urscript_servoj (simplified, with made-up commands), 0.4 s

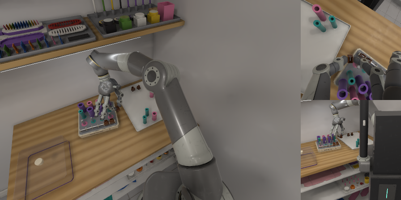R joints -18 57 41 63 -65 112 -127, 527 377 133, -29 -22 -93, -81 58 12, 14, tips 0 -21 176, 30 119 162, 0 17 178, -30 119 161. Torso joints 711. Base. Camera 18 159 777, 66 2 -75, 3 -100 0
servoj([-0.3217, 0.9907, 0.7076, 1.0954, -1.1284, 1.9568, -2.2176])
rq_move(231)
set_thumb([0.000, -0.021, 0.176])
set_index([0.030, 0.119, 0.162])
set_middle([0.000, 0.017, 0.178])
set_ring([-0.030, 0.119, 0.161])
set_torso([0.711])
set_base([0.000, 0.000, 0.0000])

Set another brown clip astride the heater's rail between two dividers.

servoj([-0.5039, 0.9814, 0.7032, 1.1113, -1.2597, 1.9707, -2.5728])
rq_move(237)
set_thumb([0.000, -0.020, 0.176])
set_index([0.030, 0.122, 0.159])
set_middle([0.000, 0.014, 0.178])
